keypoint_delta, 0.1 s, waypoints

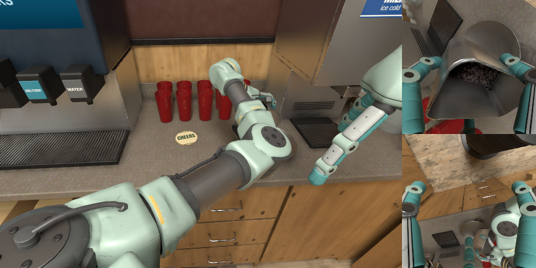R 222 193 191, 0 100 0, -75 0 66, 142, tips 0 -82 147, 71 41 147, -71 41 147. L 218 400 624, 63 75 21, -12 36 -92, 105, tips 0 63 147, 47 -29 148, -56 -31 147. Camera 1466, 0 61 79, 100 0 0

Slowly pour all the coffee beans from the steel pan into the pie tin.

R500500500499500499499500499 L591519535529475514524473482t499473499i477513497m535530494
